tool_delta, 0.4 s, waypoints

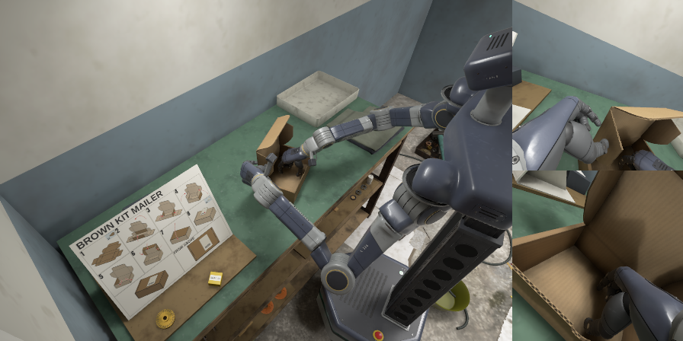R 132 993 890, 0 100 0, -97 0 23, 37, tips 14 11 124, 15 82 125, 6 43 73, -10 41 65, -22 39 58. L 5 832 788, 36 53 77, 91 -1 -43, 15, tips 16 -24 124, 16 -66 125, 7 -43 73, -9 -40 65, -22 -40 59. Base. Camera 1840, -1 74 67, 100 1 0

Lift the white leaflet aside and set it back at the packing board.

R499498512500500500499t501501500i500500501m500500500r500500499l500500500 L499506459500500500509t499505501i499492500m500500501r500500501l500500501 B500500500
